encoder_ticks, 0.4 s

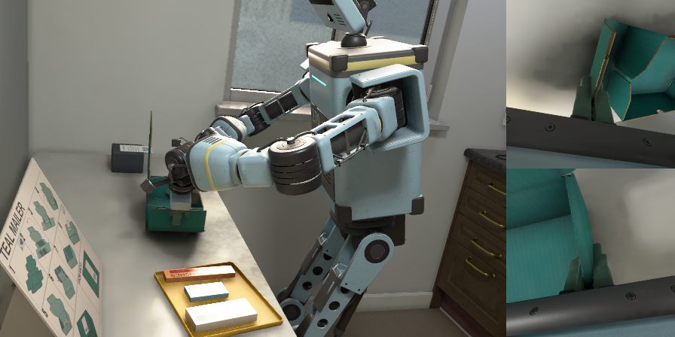R joints 56 33 -70 102 21 -71 63, 509 -136 35, 56 6 -83, 9 -100 -1, 8. L joints 82 46 -89 94 90 -59 49, 479 180 80, 3 -39 -92, 8 -92 39, 2. Torso joints 496. Base. Camera 479 1392 636, -14 -94 -31, -99 10 13
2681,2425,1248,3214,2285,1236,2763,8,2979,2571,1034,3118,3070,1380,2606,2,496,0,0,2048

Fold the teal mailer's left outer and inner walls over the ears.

2681,2425,1245,3212,2281,1234,2761,0,3019,2519,991,3116,2988,1295,2696,0,496,0,0,2048
